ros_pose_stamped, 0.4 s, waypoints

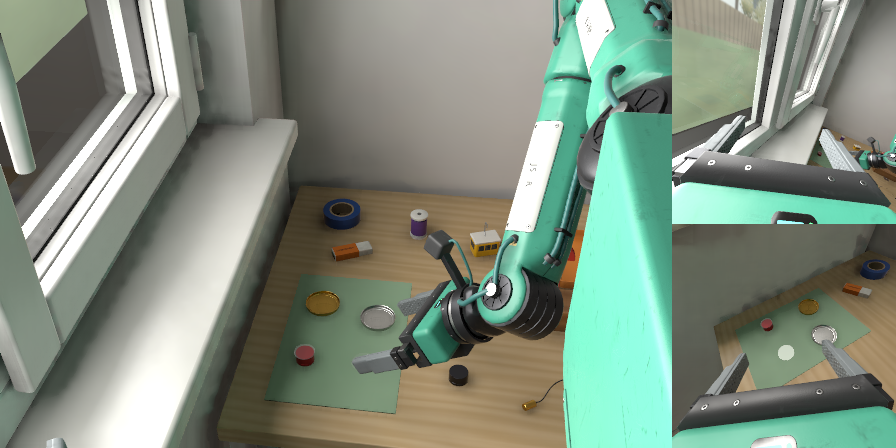R 304 -459 70, 73 -29 -62, -38 -93 0, 108. L 520 17 377, 44 -90 -7, -90 -44 6, 110. Camera 231 270 800, 14 -79 -60, -99 -16 -3
right_pose: {position: {x: 0.3039, y: -0.4586, z: 0.0704}, orientation: {x: 0.883, y: -0.174, z: 0.428, w: 0.082}}
right_gripper: {position: 0.1083}
left_pose: {position: {x: 0.5198, y: 0.0168, z: 0.3767}, orientation: {x: 0.632, y: -0.370, z: 0.567, w: 0.378}}
left_gripper: {position: 0.1100}

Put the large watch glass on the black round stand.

right_pose: {position: {x: 0.3326, y: -0.4686, z: 0.0242}, orientation: {x: 0.883, y: -0.174, z: 0.428, w: 0.082}}
right_gripper: {position: 0.0470}
left_pose: {position: {x: 0.5204, y: 0.0165, z: 0.3764}, orientation: {x: 0.631, y: -0.370, z: 0.567, w: 0.378}}
